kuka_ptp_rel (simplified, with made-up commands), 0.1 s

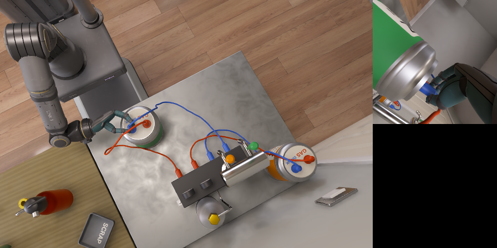R joints -15 23 -32 129 -88 -100 -53, 427 117 229, 75 65 -10, -65 76 5, 10, tips 8 27 104, 18 51 106, 1 47 106. Torso joints 548. Base. Camera 643 215 1146, -15 8 -99, 46 89 0

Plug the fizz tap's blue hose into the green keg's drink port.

PTP_REL {A1 0.01, A2 -0.10, A3 0.00, A4 0.08, A5 -0.05, A6 0.02, A7 -0.02}
GRIP(0.0)
